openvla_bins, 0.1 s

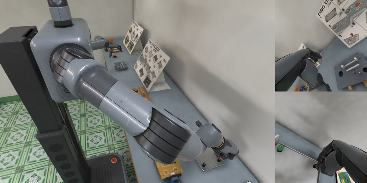R 383 293 719, 7 80 60, 99 -11 4, 6, tips 16 35 123, 24 56 124, 6 58 125, -14 43 56. L -205 -358 1458, 5 51 86, -81 52 -26, 96, tips 17 13 122, 29 -106 123, 6 -107 125, -18 -107 121. Base. Camera 714, 0 -80 -60

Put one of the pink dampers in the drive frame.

128 129 128 128 128 128 0 128 128 128 128 128 128 128 128 128 128 128 128 128 128 128 128 128 128 255 128 128 128 128 128 128 128 128 128 128 128 128 128 128 128
